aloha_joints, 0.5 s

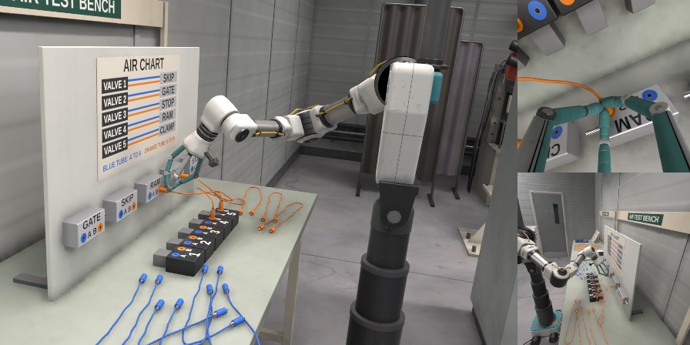R joints 53 37 -70 111 31 -86 32, 657 -130 153, 54 -3 -84, 69 59 42, 2, tips 0 -7 200, 13 -4 198, -1 2 196. Torso joints 485. Base. Camera 81 1217 607, 21 -94 -26, -97 -24 7
[0.932, 0.645, -1.227, 1.946, 0.534, -1.494, 0.555, 0.01, 0.000, -0.007, 0.200, 0.013, -0.004, 0.198, -0.001, 0.002, 0.196, 0.485, 0.000, 0.000, 0.000]

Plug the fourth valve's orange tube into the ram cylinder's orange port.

[0.916, 0.662, -1.227, 1.980, 0.510, -1.496, 0.572, 0.06, 0.000, 0.013, 0.192, -0.010, -0.006, 0.190, 0.010, -0.006, 0.190, 0.485, 0.000, 0.000, 0.000]
